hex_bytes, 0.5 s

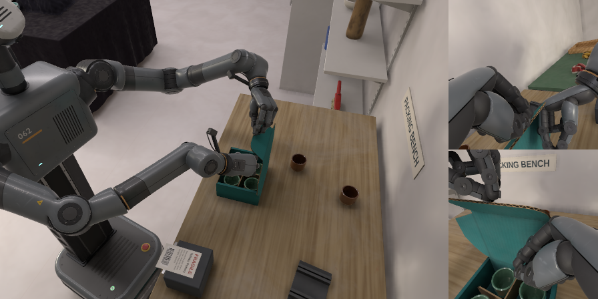R 73 765 681, 14 74 65, 98 -2 -19, 0, tips 17 42 123, 24 53 125, 6 52 124, -13 41 62. L 97 660 718, -20 82 -53, -49 39 78, 0, tips 18 -47 120, 24 -55 125, 6 -48 123, -13 -42 57. Base. Camera 941, 0 72 69, 100 0 0

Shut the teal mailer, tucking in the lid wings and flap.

584710627800800800FFF8008008008008008008008008008008008008208CC8C28FB6F98E8FFF7E88C384480B79182F80079E8397FC7FD819800800800
